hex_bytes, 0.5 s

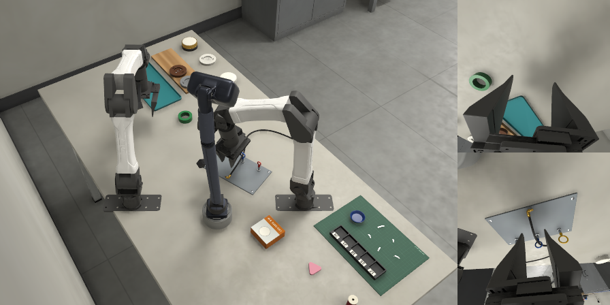R -24 1218 1039, 14 96 23, -78 -3 62, 39. L -348 1196 1269, -3 100 -3, -100 -2 2, 75. Camera 2106, -1 75 67, 100 1 0

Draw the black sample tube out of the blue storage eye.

81678E9C681E7F57C99648007FF800800800800000
